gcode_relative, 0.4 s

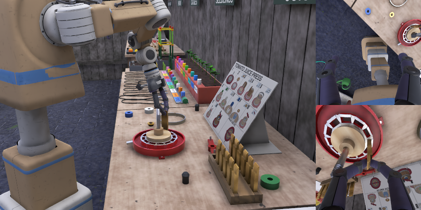R 440 -228 127, 10 -29 -95, 96 26 2, 0, tips 0 -8 145, 0 8 146. L 396 104 422, 0 0 -100, 0 -100 0, 126, tips 0 75 146, 0 -74 147. Base. Camera -453 -960 533, 72 62 -31, 65 -76 -2

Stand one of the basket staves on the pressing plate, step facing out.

T1 G91 G1 X-0.6 Y-0.2 Z-8.5 A0.0 B0.0 C0.0 S0.0
T1 M100 (thumb) 0.0 -14.5 8.5
T1 M100 (index) 0.0 21.1 13.8
